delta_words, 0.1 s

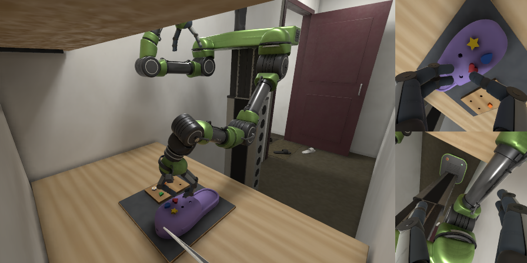R -56 -94 1102, 13 99 9, -95 9 31, 126, tips 0 -75 146, 12 74 147, -12 74 147. L -59 410 516, 18 98 -2, -98 18 11, 25, tips 0 22 131, 12 -20 131, -12 -19 131. Base. Camera 1364, 0 34 94, 100 1 0

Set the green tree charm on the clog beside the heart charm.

R right 0 L left 5 down 1 away 5 ccw 1 close 7t500495497i500504499m500504499 B500500500
